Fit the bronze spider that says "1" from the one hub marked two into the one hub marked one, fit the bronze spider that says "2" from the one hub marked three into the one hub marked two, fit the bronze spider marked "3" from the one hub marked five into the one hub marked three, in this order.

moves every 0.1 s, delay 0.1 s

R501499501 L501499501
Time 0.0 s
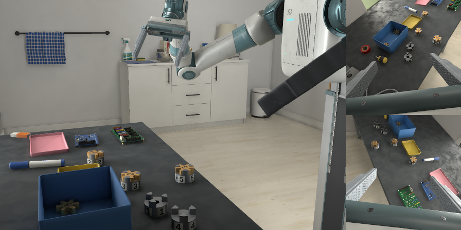C514 R485526526474566429403486522128e516541633 L535529375431564533547505588128e642539378

L498500505
L494503510500499500491
L487507519500498500500
L481511528500497500492
L474515538500496499500
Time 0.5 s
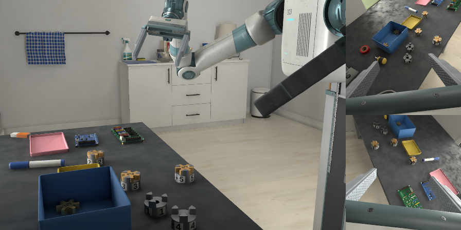C514 R485526526474566429403487522128e516541633 L533530378431565532545504589111e642540378

L469518545500495499492
L465520549500494499500
L463520551500493500492
L463520551501492500500
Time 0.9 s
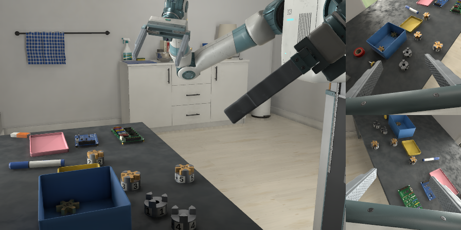C514 R485526526474566429404486523128e516541633 L522537392430566528540504592095e639540377

L463519551501492500492
L463518551501491499500
L462518552500491499491e455495493
L462518551500490499500e443509501
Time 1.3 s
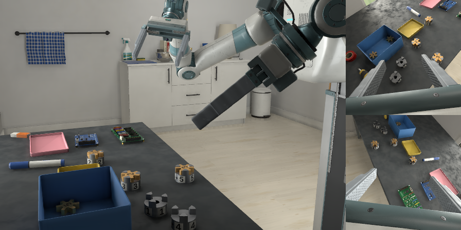C514 R485526526474566429404486523128e516541633 L511543406429567522532503595087e632537375

L462517551501490499492e433526513
L461516551501489499500
L460515551501488499492
L460514551501488498500
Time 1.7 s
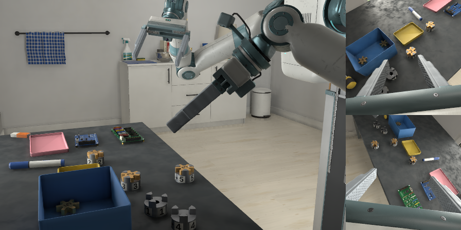C514 R485526526474566429404486523128e516541633 L498550423428568514521502598070e612543377

L460514551501487498490
L460513550500487498500
L460513550500486498500
L459513550500486498500e431515553
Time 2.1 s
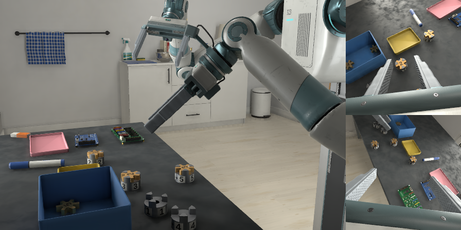C514 R485526526474566429404486523128e516541633 L484555439429570504506500600052e586556392

L459514549501485498500e435498543
L459515547501484497500e437483534
L459517545501484497500e439474531
L460519542500484497500e442471530
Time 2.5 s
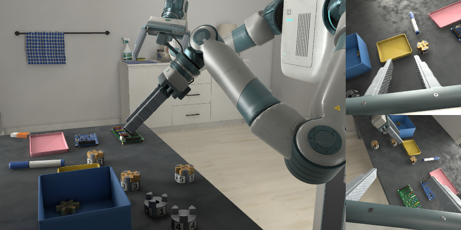C514 R485526526474566429404487523128e516541633 L470560455431572493489500599052e564558407

L461522538500484497500e447470529
L466525530501486498500e456470524
L471526520501488498500e466472518
L479525511501491499500e477478510
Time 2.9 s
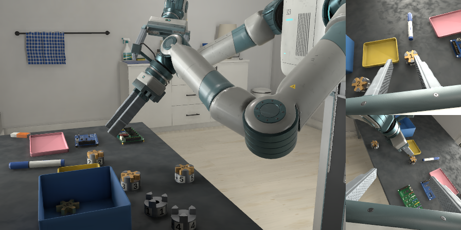C514 R485526526474566429404487523128e516541633 L457567468436574480471501596052e546548417

L486522505e487486505
L493516501e495493500
hold
hold
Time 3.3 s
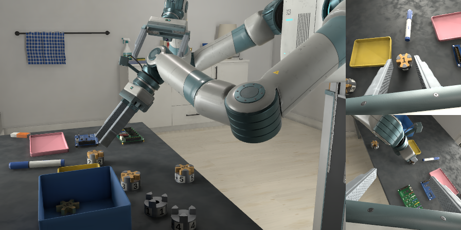C514 R485526526474566429403487522128e516541633 L450575471439575475463501593052e540542420

hold
hold
hold
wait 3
L501505499e498495498
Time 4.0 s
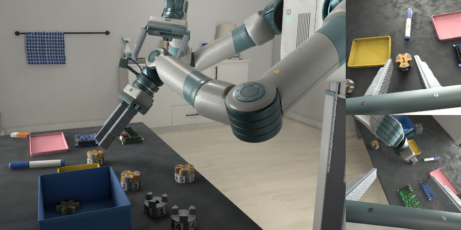C514 R485526526474566429403487522128e516541633 L450576471439575476464500593052e540542419

L500511499e498492496
L499516498e499494496
L498517499
L498515499
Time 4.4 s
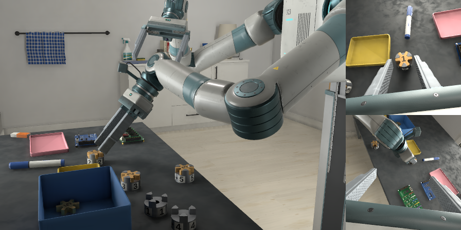C514 R485526526474566429403487522128e516541633 L450580471439575476463500593052e540540418

L499513500
L500508500
hold
hold
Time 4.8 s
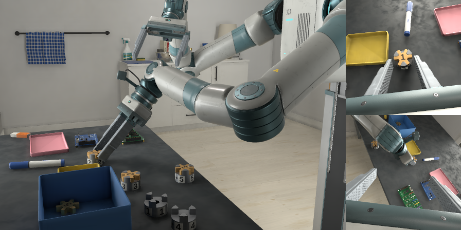C514 R485526526474566429403487522128e516541633 L449584471439575476463500593052e540542418

hold
L501499500500500500494
hold
L501499500500500500494
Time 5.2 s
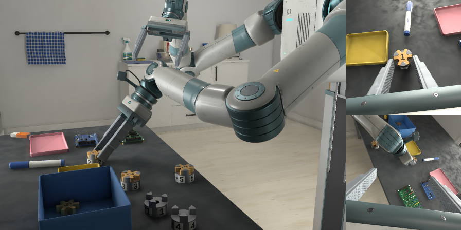C514 R485526526474566429403487522128e516541633 L449584471439575476464500593046e540542418

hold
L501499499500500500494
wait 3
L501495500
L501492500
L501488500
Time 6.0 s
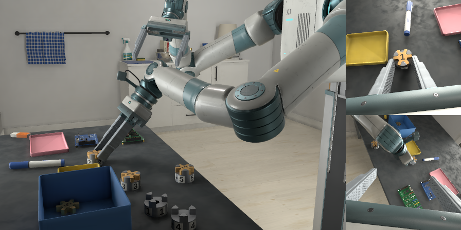C514 R485526526474566429403487522128e516541633 L449584471439575476464500593043e540542418

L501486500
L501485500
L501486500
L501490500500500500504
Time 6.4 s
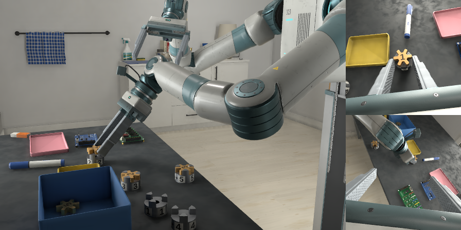C514 R485526526474566429403487522128e516541633 L449580471439575476464500593044e539540418

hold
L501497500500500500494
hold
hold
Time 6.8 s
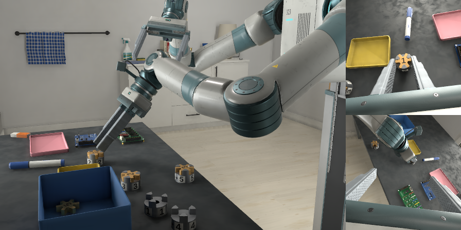C514 R485526526474566429403487522128e516541633 L449578471439575476464500593032e539539418

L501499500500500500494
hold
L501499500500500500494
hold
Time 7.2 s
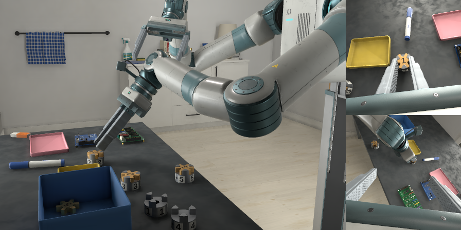C514 R485526526474566429403487522128e516541633 L449578471439575476464500593026e539539418

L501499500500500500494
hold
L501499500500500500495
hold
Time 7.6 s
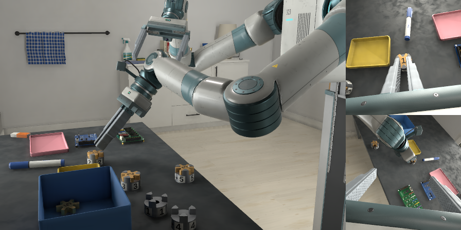C514 R485526526474566429403487522128e516541633 L449578471439575476464500593014e539539418

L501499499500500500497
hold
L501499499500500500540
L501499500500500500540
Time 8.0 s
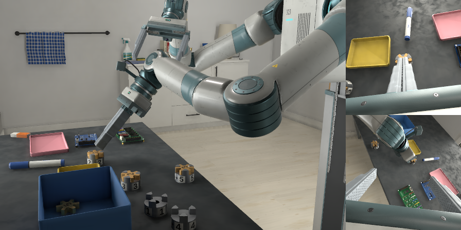C514 R485526526474566429403487522128e516541633 L449578471439576476464500593000e539539418

L501499500500500500531
hold
hold
hold
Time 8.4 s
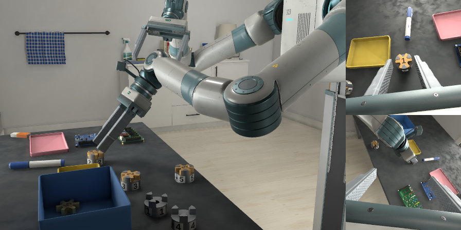C514 R485526526474566429403487522128e516541633 L449578471439576476464500593053e539539418

L501504500
L501509500
L501513500
L500513500
L500512499
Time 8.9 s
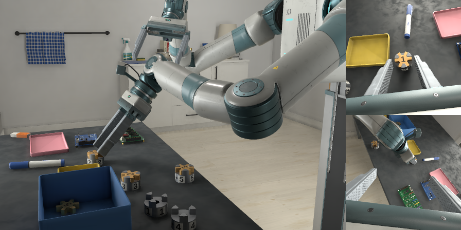C514 R485526526474566429403487522128e516541633 L449581471439576476464501593053e539540418

L501510499
L501507500
L501503500
hold
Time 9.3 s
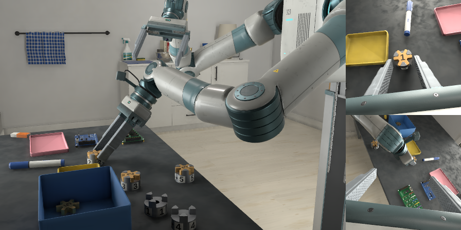C514 R485526526474566429403487522128e516541633 L449585471439576476464501593053e540542419

hold
L501499500500501500494
hold
hold
L501498500501500501494
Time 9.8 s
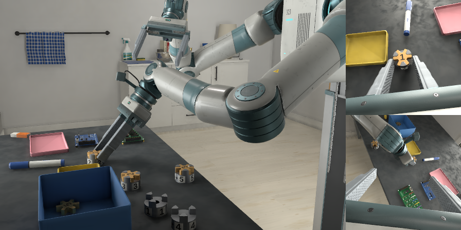C514 R485526526474566429403487522128e516541633 L449585471439576476464501593047e540542419

hold
L501499500500500500494
L501499500500500500500
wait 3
L501495499
L501491499
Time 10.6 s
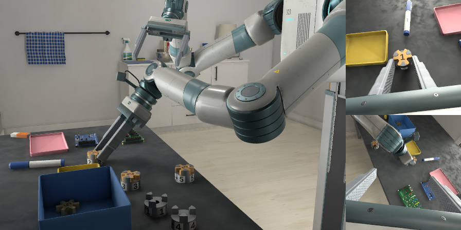C514 R485526526474566429403487522128e516541633 L449585471439576477464500593043e541542418

L501487500
L501486500
L501486500
L501487500
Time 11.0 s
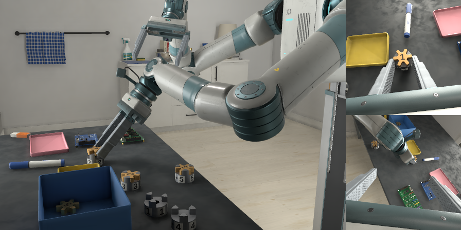C514 R485526526474566429403487522128e516541633 L449581471439576477464500593043e540540418

L501490499
hold
hold
L501498500
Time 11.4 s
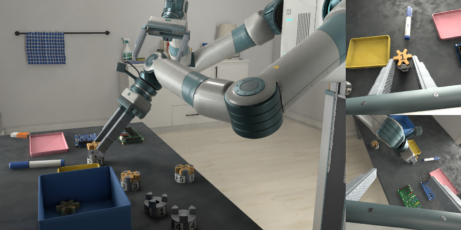C514 R485526526474566429403487522128e516541633 L449579471439576477464500593043e539539418

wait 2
L504492496
L507485491
L514476480500501500500
L521473470
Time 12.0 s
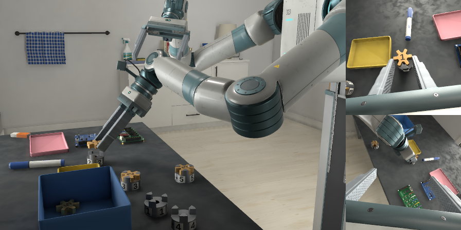C514 R485526526474566429403487522128e516541633 L450577470439575477464500593043e540539417

L529474458500502500500
L535480449500503500500
L538487444500503500500e545485445
L540493441499503500500
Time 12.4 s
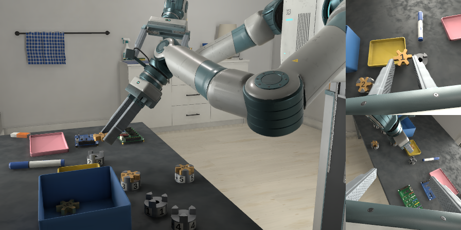C514 R485526526474566429403487522128e516541633 L458569458438575478466500594043e547535404

L540496441499503500500
L540498441
L540499442500503499500
L540499442
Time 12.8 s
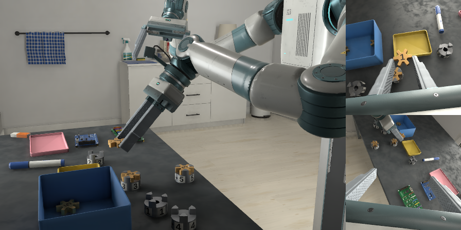C514 R485526526474566429403487522128e516541633 L471567438437575480470500595043e565530386

L539502443500503500500
L537505446500503500500e565472467
L532510453500503500500e556474475
L527514461
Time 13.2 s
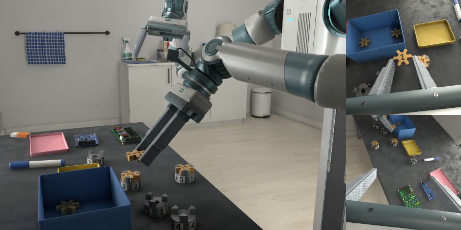C514 R485526526474566429403487522128e516541633 L483568419437575482473500596043e588522373

L521519471
L516522479499501500500
L510520487
L505516494
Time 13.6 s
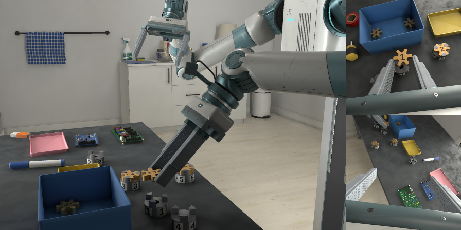C514 R485526526474566429403487522128e516541633 L491574408437576483475500597043e601516368

L503509498
hold
hold
L501499501
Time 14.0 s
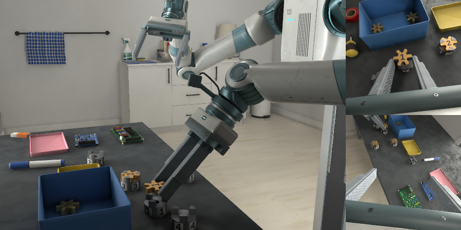C514 R485526526474566429403487522128e516541633 L492579406436575483475501597043e603517368

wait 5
L500498502
hold
hold
hold
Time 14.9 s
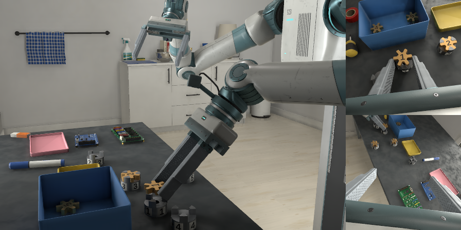C514 R485526526474566429403487522128e516541633 L492579406437575483475501597043e603517368

L501499501
L501501501
L502503502
L501505502
L501505501
L501505501
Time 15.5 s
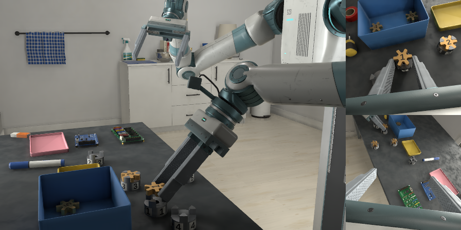C514 R485526526474566429403487522128e516541633 L492580406437575483475501597043e603518368

L501505501
L501505501
L501506501
L501506501
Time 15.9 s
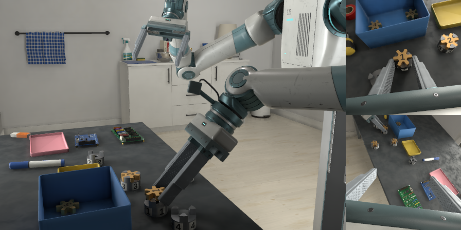C514 R485526526474566429403487522128e516541633 L492582406436575483475501597043e603519368

L501506501
L501505501
L501505501
hold
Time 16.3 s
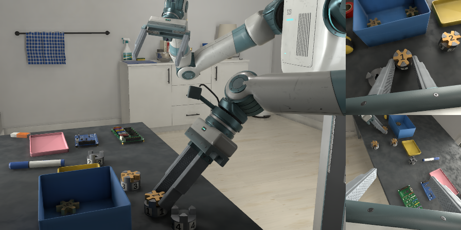C514 R485526526474566429403487522128e516541633 L492584406437575483475501597043e603520369

hold
L501501501
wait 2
L501500501500500500510
L501499501500500499509
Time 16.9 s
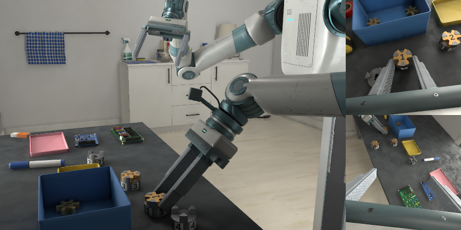C514 R485526526474566429403486522128e516541633 L492585406436575483475501597043e603520369

hold
hold
hold
hold
